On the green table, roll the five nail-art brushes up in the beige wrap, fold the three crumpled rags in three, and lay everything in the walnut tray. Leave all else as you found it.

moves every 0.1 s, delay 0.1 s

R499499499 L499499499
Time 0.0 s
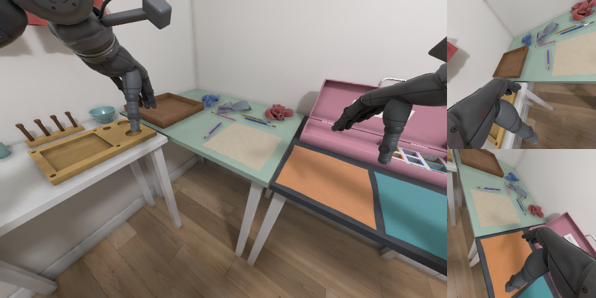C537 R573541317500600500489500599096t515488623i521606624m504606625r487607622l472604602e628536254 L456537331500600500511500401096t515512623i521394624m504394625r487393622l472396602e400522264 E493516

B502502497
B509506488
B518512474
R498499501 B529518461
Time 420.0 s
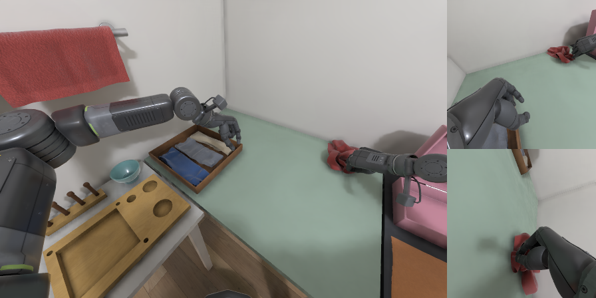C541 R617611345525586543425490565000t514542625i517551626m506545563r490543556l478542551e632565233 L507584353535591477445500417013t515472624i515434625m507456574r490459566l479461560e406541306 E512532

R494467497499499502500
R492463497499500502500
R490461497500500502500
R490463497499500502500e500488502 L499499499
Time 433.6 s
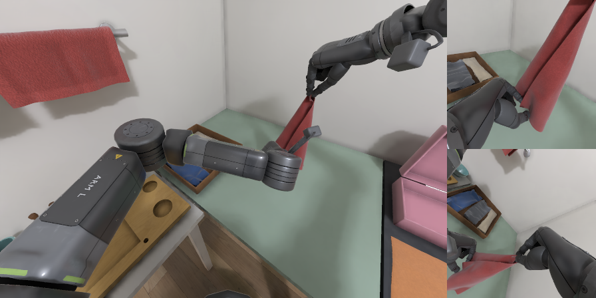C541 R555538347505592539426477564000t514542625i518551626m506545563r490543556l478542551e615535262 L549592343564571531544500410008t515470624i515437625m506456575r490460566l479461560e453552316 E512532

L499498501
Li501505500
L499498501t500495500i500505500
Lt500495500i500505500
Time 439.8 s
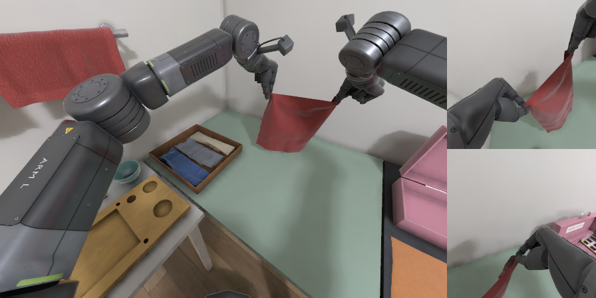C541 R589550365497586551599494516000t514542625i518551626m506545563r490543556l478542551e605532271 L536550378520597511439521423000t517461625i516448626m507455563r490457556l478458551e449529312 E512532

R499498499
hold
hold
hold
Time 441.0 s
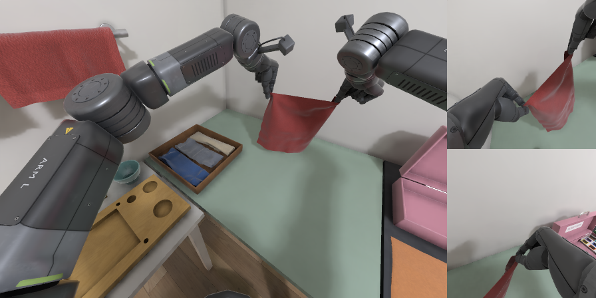C541 R589550365498586551599494515000t514542625i518551626m506545563r490543556l478542551e605532271 L536550379520597511439521424000t517461625i516448626m507455563r490457556l478458551e449529312 E512532

hold
hold
hold
hold
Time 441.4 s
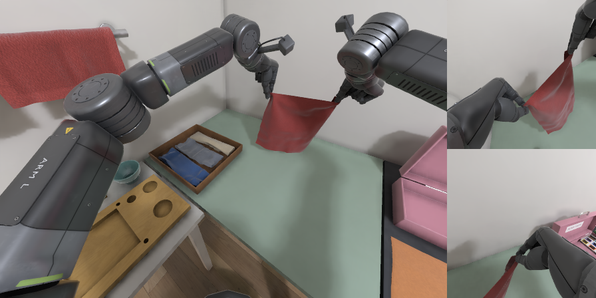C541 R589550365498586551599494515000t514542625i518551626m506545563r490543556l478542551e605532271 L536550379520597511439521424000t517461625i516448626m507455563r490457556l478458551e449529312 E512532

hold
hold
hold
hold
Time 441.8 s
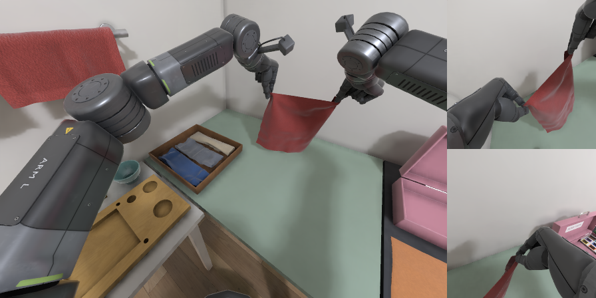C541 R589550365498586551599494515000t514542625i518551626m506545563r490543556l478542551e605532271 L536550379520597511439521424000t517461625i516448626m507455563r490457556l478458551e449529312 E512532

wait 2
R498500497 L498501497499501500500
R498503494499500501500 L497503494499502501500
R497506489 L496507490499503502500
R496509486499500501500 L496509486499503502500e490500500
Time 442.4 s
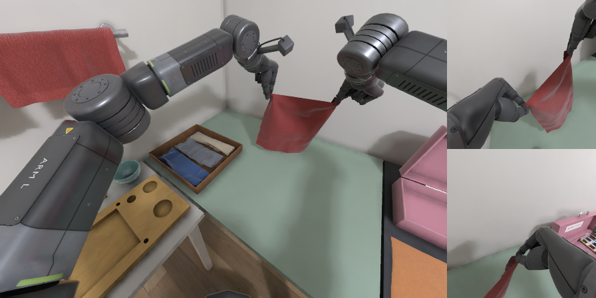C541 R589551364497586550599494515000t514542625i518551626m506545563r490543556l478542551e606533271 L536551377519598510438520424000t517461625i516448626m507455563r490457556l478458551e447530312 E512532

R495512482498500500500e509502492 L495512482499502502500
R494514480e510503491 L494513479499502502500
R494516477498499501500 L493517477499502502500
R493519477 L493519476499502501500
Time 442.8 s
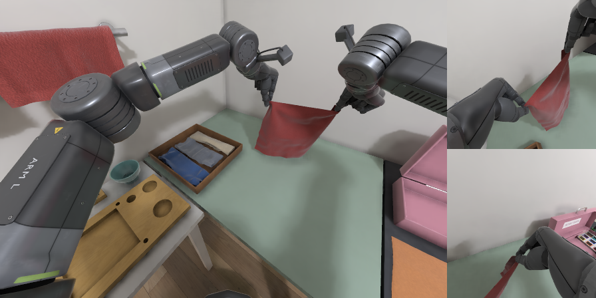C541 R587556357497587549599495515000t514542625i518551626m506545563r490543556l478542551e611534267 L534556370516598508435517426000t517461625i516448626m507455563r490457556l478458551e441529312 E512532

R494522475498500501500 L493522475499502502500
R493524474 L493524474499503502500
R493525473498500501500 L493526474499503502500
R493526474 L493526474499503502500
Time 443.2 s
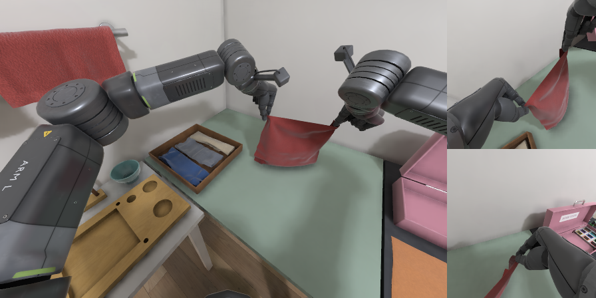C541 R585566347496588547599496516000t514542625i518551626m506545563r490543556l478542551e616539263 L532566361514599507432515428000t517461625i516448626m507455563r490457556l478458551e434533312 E512532

R493525474498500501500 L493525474499502502500e486505499
R493527474 L493527473499502502500
R493527474498499501500e508509491 L493527474499502502500
R493526475498499501500 L493527475498503502500
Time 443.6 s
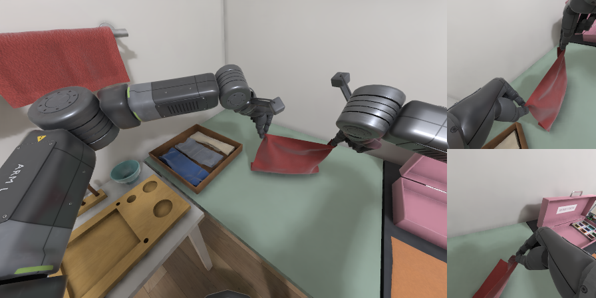C541 R583575338495589546599498516000t514542625i518551626m506545563r490543556l478542551e618543261 L530575352512599506430513430000t517461625i516448626m507455563r490457556l478458551e430534312 E512532

R496516484 L495516484499502501500
R498507492 L497506492
hold
hold
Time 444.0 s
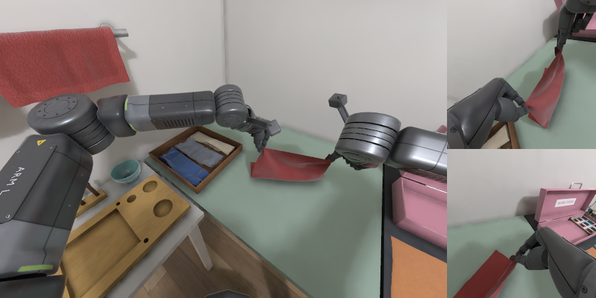C541 R581583332493589545599499517000t514542625i518551626m506545563r490543556l478542551e621545258 L528582345511599505428511431000t517461625i516448626m507455563r490457556l478458551e427537312 E512532

R499498500
hold
hold
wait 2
R496510489499500500500 L497510488
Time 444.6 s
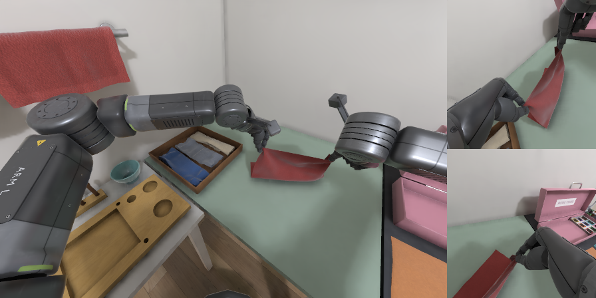C541 R581583332493589544599499517000t514542625i518551626m506545563r490543556l478542551e621545258 L528583345511599504428511431000t517461625i516448626m507455563r490457556l478458551e427537312 E512532

R493521478499499500500 L494521476499500501500
R492528470498499501500 L491529468499501502500e492508500
R493527470498499501500 L491528467e494508500
R493527472498499501500 L492527467500501502500e495508500
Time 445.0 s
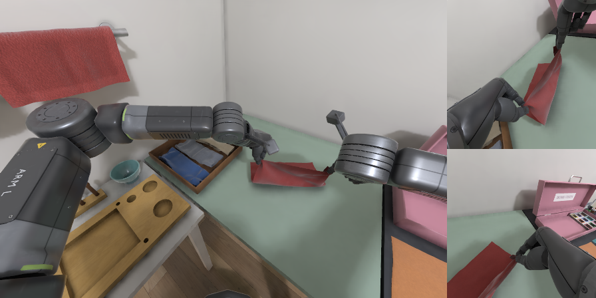C541 R579590324492590543598500518000t514542625i518551626m506545563r490543556l478542551e622548256 L526591337509600504427509432000t517461625i516448626m507455563r490457556l478458551e425539312 E512532

R492527473498499501500 L492527467499500502500
R492525474498499501500 L492525469499501502500
R493525474497499501500 L492526469499501502500
R494522477 L493522472499501502500
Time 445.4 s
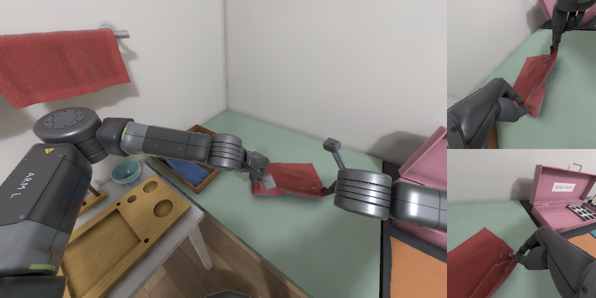C541 R576603312490591540598502519000t514542625i518551626m506545563r490543556l478542551e625555253 L523603323506600503426507433000t517461625i516448626m507455563r490457556l478458551e423545313 E512532

R495520480498499500500e502507497 L493521474
R495518482498498500500 L494518477499501502500
R495515484498498501500 L495516479e504506502
R496512486498499501500 L496512483499501502500
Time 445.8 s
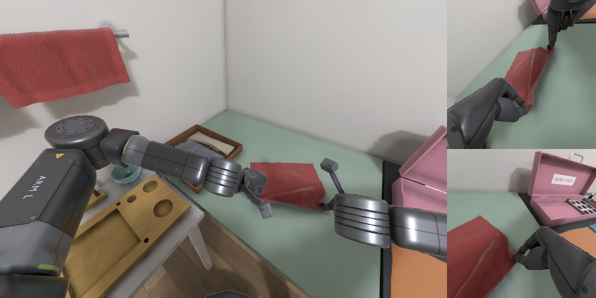C541 R574611305489592537598503521000t514542625i518551626m506545563r490543556l478542551e625558252 L521611314504600502426504433000t517461625i516448626m507455563r490457556l478458551e424549314 E512532

R497510489498499501500 L496510486
R497506492498499501500 L497506490500501502500
R498504494497499501500 L498504492
R498502496498499501500 L499502494499501502500
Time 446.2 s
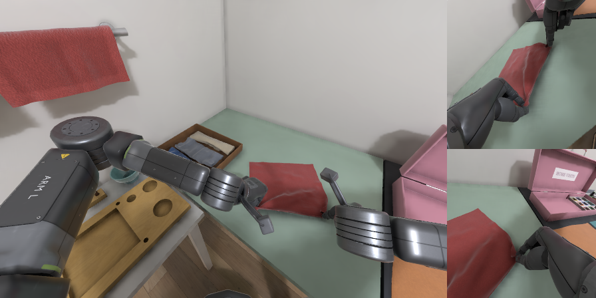C541 R573613302488593535597505522000t514542625i518551626m506545563r490543556l478542551e626559251 L519614310502600501425502434000t517461625i516448626m507455563r490457556l478458551e424549314 E512532

R499501498498498500500 L499501496
R499500499499499500500 L499500498499500501500
hold
hold
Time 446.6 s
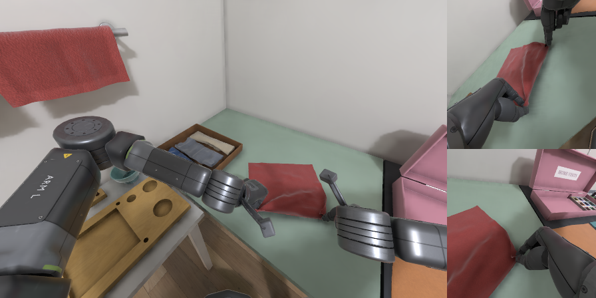C541 R573614301487594533597506524000t514542625i518551626m506545563r490543556l478542551e626559250 L519614308500600500425500434000t517461625i516448626m507455563r490457556l478458551e426549314 E512532

hold
hold
hold
R499498499
hold
hold
R499499500
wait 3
R499499498t503520492i502481492m500500501 L497499498t501478491i504520491m500500501r500500501
R500499497t502504497i500497498m500499505r500498504l501499503 L495499497t499494496i501505497m500501505r500501504l501502502
R501499496t501486499i498515500m500499509r500496506l501497505 L493499496t499512499i499485500m500502508r500502509l500501504
R502498496t501480499i498519500m500501507r500498505l500498504 L493499496t498518499i498481499m500500506r500501506l500502505
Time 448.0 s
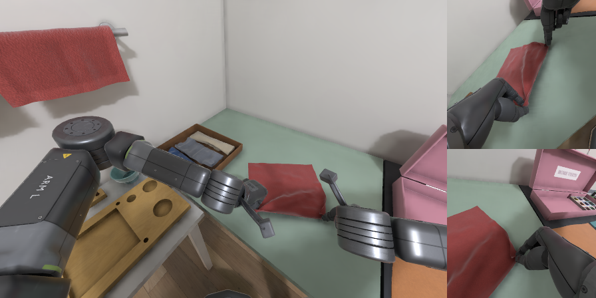C541 R573614300487594533597506524000t514540625i518550625m506544566r490542558l478541553e626559250 L518614308500600500425500434000t517461625i516447626m507456566r490458558l479459552e424549314 E512532

R502498497t502480499i497525498m500500506r500500503 L494498495t498520500i498479499m500500504
R503497497t500489500i498513499m500500502r500500502l500500502 L495498495t499511500i499490500m500500502r500500502l500500502
R504497497i499505500m500500502r500499503 L496498495t500503500m500500502l500500502
R504496497t500501501i500499501m500499502r500500502 L496498496m500500502r500500502
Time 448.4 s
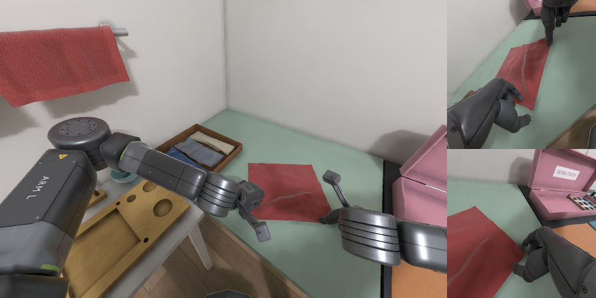C541 R575614299487594533597506523024t515520624i515574625m506544573r490540563l478539557e627559248 L516614306500600500425500434023t515480624i515426625m507457572r490459564l478460557e423549313 E512532

R504496498r500500502l501500502 L497497496m500500502r500501501
R503495498 L497496497r500501501l501500502
R502494498r500500502 L498495497
R502493498500499500500l500500501e502493495 L498494498i500501500
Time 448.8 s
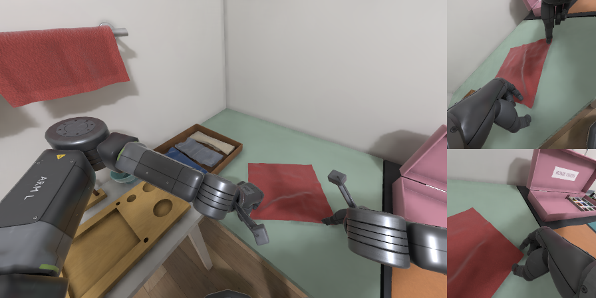C541 R576613299487594533597506524022t515521625i515573626m507543575r490540565l479539559e628558245 L515613305500600500425500434022t515479624i515427625m507457574r490460566l479461559e422549313 E512532

R501491499500497500500 L499492499500499500500
R500490500500495499500 L499490500500498500500
R499492500
L499496500
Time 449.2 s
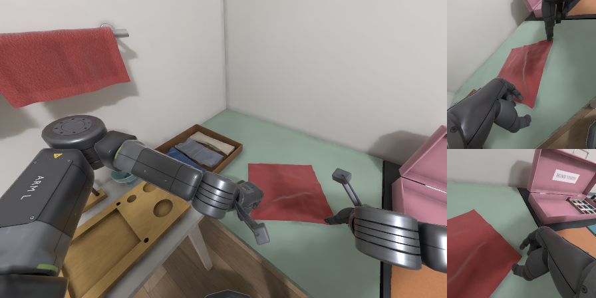C541 R577610299486594532596505528021t515522625i515573626m507543575r490540566l479539559e629556244 L515611305500600500426500433022t515479624i515428625m507457574r490460566l479461560e422547313 E512532

hold
hold
hold
R500494501499496500500 L499495500500498500500
R500490502498492499500 L500490501500496499500
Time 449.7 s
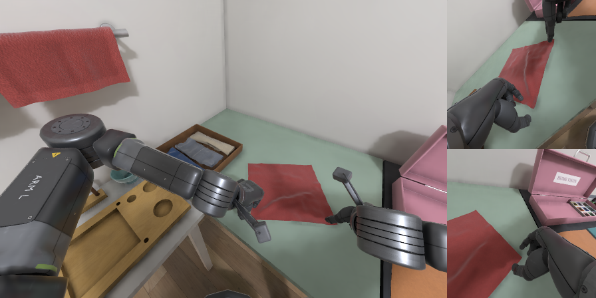C541 R577609299486594532596505528021t515522625i515573626m507543575r490540566l479539559e629556244 L515610305500600500426500433022t515479624i515428625m507457574r490460566l479461560e422547313 E512532

R501486504498489499500 L501486503499494499500
R501486505498487499500 L502486504499493499500
R501487508499485499500 L502487507499491499500
R501488510499484498500 L503488508499491499500e504491501
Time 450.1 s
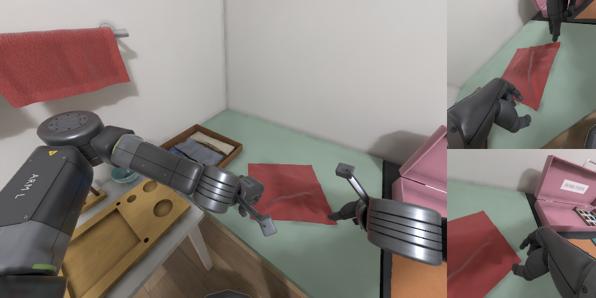C541 R577605301482595527590505543021t515522625i515573626m507543575r490540566l479539559e631553238 L516606307501600499432500427022t515479624i515428625m507457574r490460566l479461560e423545313 E512532

R501489511498483498500 L504489511499490498500
R502491513498482497500 L504490512499490498500
R502493514498482497500 L504492513499489498500
R502494515498481497500 L504494514499488498500
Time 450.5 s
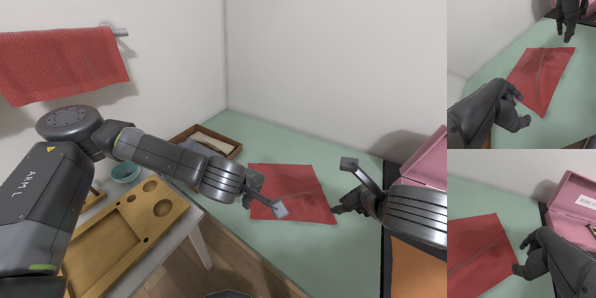C541 R578601305480596520578504563021t515522625i515573626m507543575r490540566l479539559e632552234 L518602311504600498443500418022t515479624i515428625m507457574r490460566l479461560e426542313 E512532

R502496516499480497500e502496492 L505497514499487498500
R502498516499480497500 L505499514499487498500
R501501514499480497500 L505500513499488498500
R501502513499481497500 L504501512499488498500
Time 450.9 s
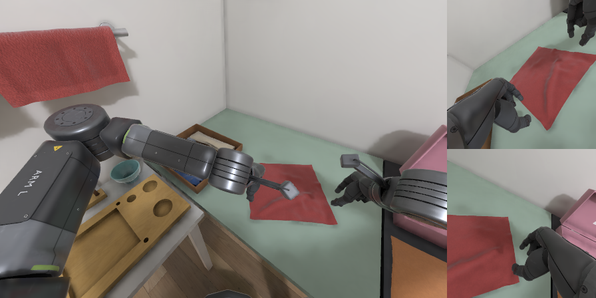C541 R579600311479597512559503581021t515522625i515573626m507543575r490540566l479539559e633551232 L520601317507600497458500409022t515479624i515428625m507457574r490460566l479461560e429543314 E512532

R501503512499481497500 L504503511500488498500
R501504511500482497500 L503504509500488498500
R500505508500482497500 L502505507500489498500e511502501
R500505506500484497500 L501505506500489498500
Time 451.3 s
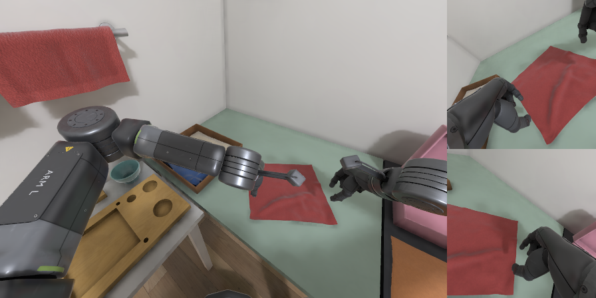C541 R580602316481598506539502592021t515522625i515573626m507543575r490540566l479539559e633552231 L522602321510599497471500404022t515479624i515428625m507457574r490460566l479461560e432545315 E512532

R500505504500485497500 L500505504500490498500
R499506503500486498500 L500506502500491498500
R499505502500488498500 L500505501500492498500
R499504501501490498500 L500505501500493499500
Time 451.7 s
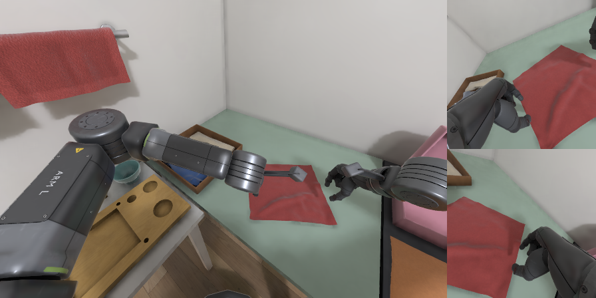C541 R580605318484599501517501599021t515522625i515573626m507543575r490540566l479539559e633553231 L523605323513599499486500401022t515479624i515428625m507457574r490460566l479461560e436547316 E512532

hold
R499500499500498500500
hold
hold
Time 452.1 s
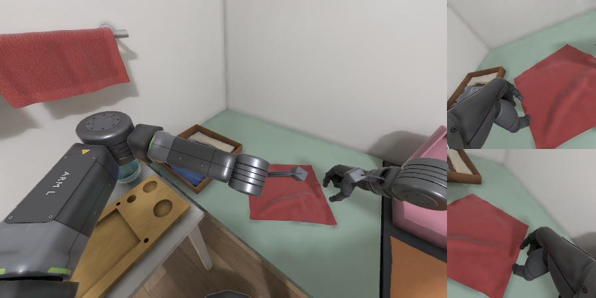C541 R580607318485599501510501599021t515522625i515573626m507543575r490540566l479539559e633553230 L523606324513599499490500400022t515479624i515428625m507457574r490460566l479461560e437548316 E512532

R499498500
hold
R499509500 L498509499
R497527500 L496527498
R497533500 L495534497e501519501
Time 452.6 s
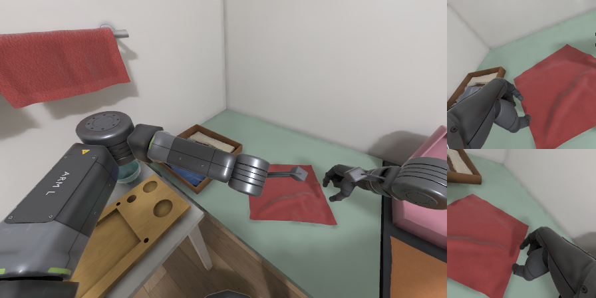C541 R580607319485599501510501599021t515522625i515573626m507543575r490540566l479539559e633553231 L523607324514599499490501400022t515479624i515428625m507457574r490460566l479461560e437548316 E512532

R498522500 L497523498
R499506499 L499507499
R499502498 L499501499
L499501499
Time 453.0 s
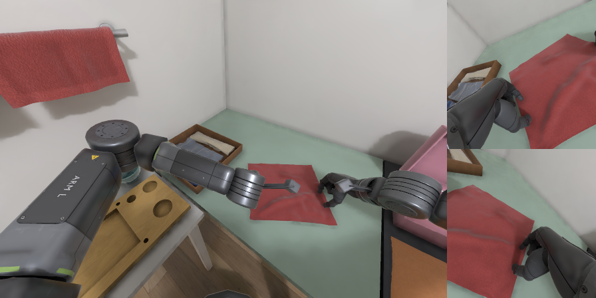C541 R580616318485599501510501600021t515522625i515573626m507543575r490540566l479539559e633556232 L522617323514599499490500400022t515479624i515428625m507457574r490460566l479461560e437553316 E512532

hold
Rt500499500
Ri500499500
hold
Rt500503500i500496500 Lt500498500i500503500
Rt500505500i500494500 L499501500498499500500t500496500i500505500
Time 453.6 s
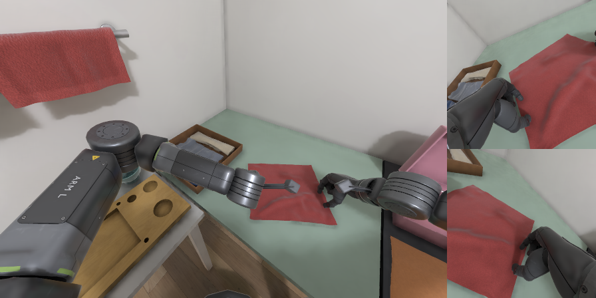C541 R580617319485599501510500600021t515522625i515572626m507543575r490540566l479539559e633556232 L522617323514599499490500400021t515479624i515428625m507457574r490460566l479461560e437553316 E512532

R499501499499500500500 L499501500497499500500i500505500
Rt500505500i500494500 Lt500496500i500506500
Rt500505500i500494500 Lt500497500i500506500
Rt500505500i500494500 Lt500497500i500506500
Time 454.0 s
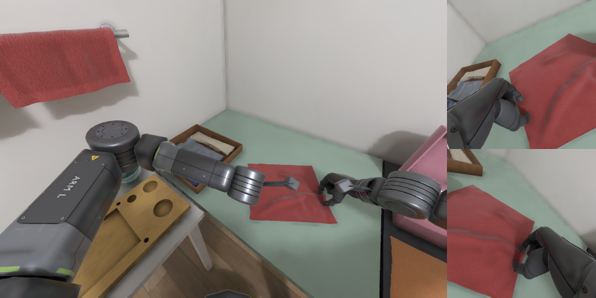C541 R580617319485599501510501600014t515527625i515567626m507543575r490540566l479539559e633556232 L522617324514599497491498400015t515474624i515432626m507457574r490460566l479461560e437553316 E512532

Rt500505500i501493500 Lt500497500i501506500
Rt500505500i501493500 Lt500497500i501507500
Rt500505500i501493500 Lt500496500i501507500
Rt500506500i501493500 Lt500496500i501507499
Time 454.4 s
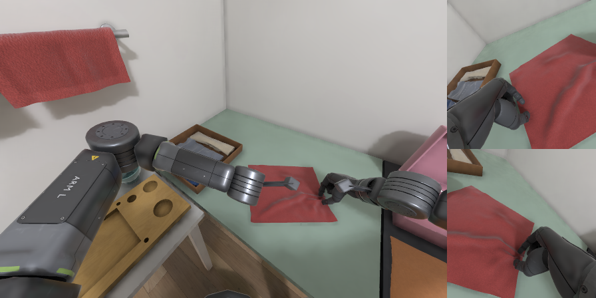C541 R580616319485599501510501600004t515532625i516560626m507543575r490540566l479539559e633556232 L522617324514599497491498400008t515471624i516439626m507457574r490460566l479461560e437553316 E512532

Rt500506499i501493499 Lt500496500i501507499
Rt500507499i501492498 Lt500496500i501506500
Rt500503499i501492498 Lt500496500
Lt500496500i501505499
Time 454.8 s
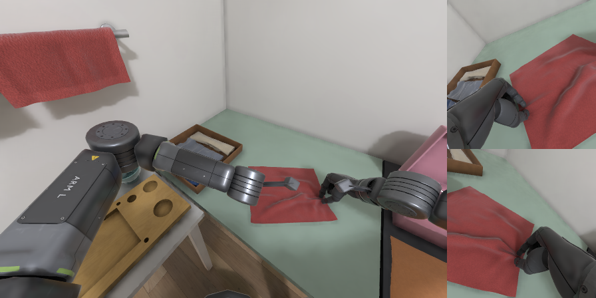C541 R580617319485599500510501600000t515536625i517554626m507543575r490540566l479539559e633556232 L522617323514599497491498400000t515466624i517447626m507457574r490460566l479461560e437554316 E512532

Rt500503499i500498499 Lt500495500i501506498
Rt501508498i501495498m500500499r500500499l500500499 Lt500494500
Rt501512496i501490496m500500497r500500497l501500497 Lt500499500
Rt502513496i502489496
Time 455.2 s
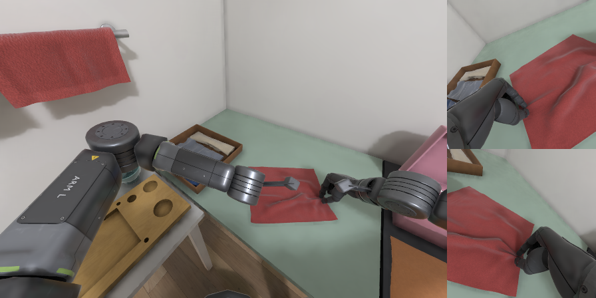C541 R580617319485599500510501599000t515537624i517553626m507543574r490540566l478539559e633556232 L522617323514599497491498400000t515465625i517449625m507457574r490460566l479461560e437554316 E512532

Rm500500497r500500497
Rm500500497r500500497l501500498 Li500503499
Rm500500497l501500498 Lt500497499i499500500
Rm500500497r500500497l500500498 Lt500493498i500503499
Rm500500497r500500497l500500498 Lt500488496i501508497m500500497r500500497l500500497
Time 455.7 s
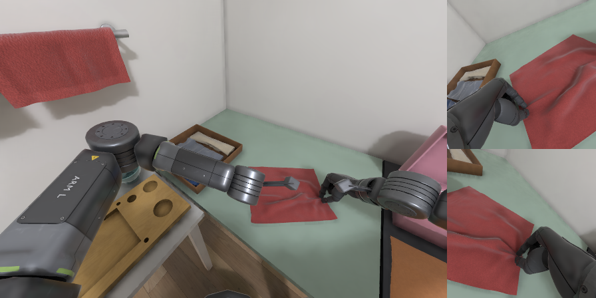C541 R580617319485599500510501599000t515538624i517552626m507543569r490540562l479539555e633556232 L522617323514599497491498400000t515466625i517449625m507457574r490460566l479461560e437553316 E512532

Rm500500497l500500498 Lt501487496i502510496
Rm500500497r500501497l500501498 Lm500500497r500500497l501500497
Rm500500497 Lm500500497r500500497l501499498
Rm500501498l500501499 Lm500500497r500500497l501499498
